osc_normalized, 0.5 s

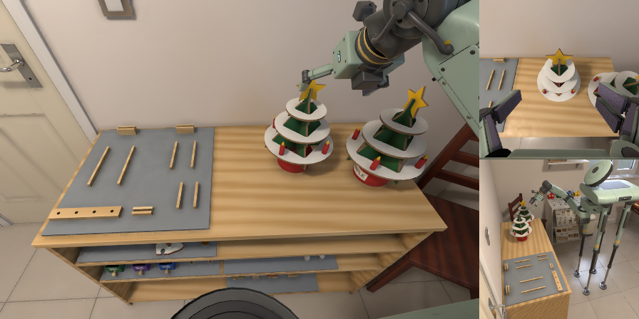R 669 -222 359, 64 -1 -77, -1 -100 0, 120. Base. Head -3 46. Camera 236 -4 596, 70 -3 -72, -5 -100 0

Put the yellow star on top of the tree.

[-0.026, 0.002, 0.010, 0.000, 0.000, 0.000, -1.00, 0.000, 0.000, 0.000, 0.000, 0.000]
